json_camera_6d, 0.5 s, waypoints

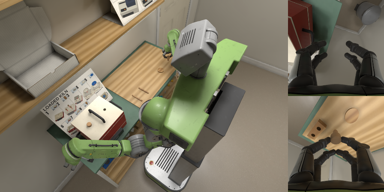R 202 -348 1408, -3 31 95, -98 20 -10, 22, tips 18 -19 146, 18 19 146, -18 6 142, -18 -8 142. L -366 328 889, -33 44 84, -31 79 -53, 49, tips 19 33 147, 18 -33 146, -18 -32 146, -18 33 147. Base. Camera 1116, -3 -57 -82
{"right": {"position": [0.202, -0.348, 1.408], "rotation": [0.218, 0.931, -0.294, -0.976, 0.198, -0.095], "gripper": 0.022, "thumb": [0.018, -0.019, 0.146], "index": [0.018, 0.019, 0.146], "middle": [-0.018, 0.006, 0.142], "ring": [-0.018, -0.008, 0.142]}, "left": {"position": [-0.366, 0.328, 0.889], "rotation": [0.892, 0.434, 0.124, -0.309, 0.788, -0.533], "gripper": 0.049, "thumb": [0.019, 0.033, 0.147], "index": [0.018, -0.033, 0.146], "middle": [-0.018, -0.032, 0.146], "ring": [-0.018, 0.033, 0.147]}, "base": [0.000, 0.000, 0.000]}

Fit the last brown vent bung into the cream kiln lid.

{"right": {"position": [0.101, -0.290, 1.350], "rotation": [0.524, 0.799, -0.295, -0.845, 0.447, -0.294], "gripper": 0.007, "thumb": [0.018, -0.016, 0.146], "index": [0.018, 0.014, 0.145], "middle": [-0.018, 0.014, 0.145], "ring": [-0.018, -0.015, 0.145]}, "left": {"position": [-0.366, 0.327, 0.889], "rotation": [0.893, 0.434, 0.123, -0.310, 0.789, -0.531], "gripper": 0.050, "thumb": [0.019, 0.033, 0.147], "index": [0.018, -0.032, 0.146], "middle": [-0.018, -0.032, 0.146], "ring": [-0.018, 0.033, 0.147]}, "base": [0.000, 0.000, 0.000]}
